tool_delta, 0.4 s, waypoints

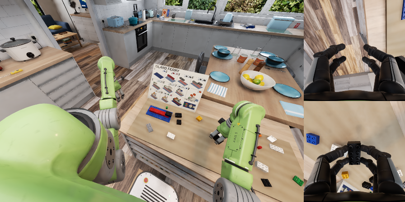R 383 582 232, 1 100 -1, -89 1 -45, 25, tips 18 -20 146, 18 20 146, -18 20 146, -18 -20 146. L -248 532 509, 0 100 0, 75 0 -66, 44, tips 18 29 147, 18 -30 147, -18 -30 147, -18 30 146. Base. Camera 677, 0 75 66, 100 0 0

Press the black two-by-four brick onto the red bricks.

R362570498499499468485t500525488i500464480m500464480r500537479 L500500500500500500501i500500500m500500500r500500500 B500500500
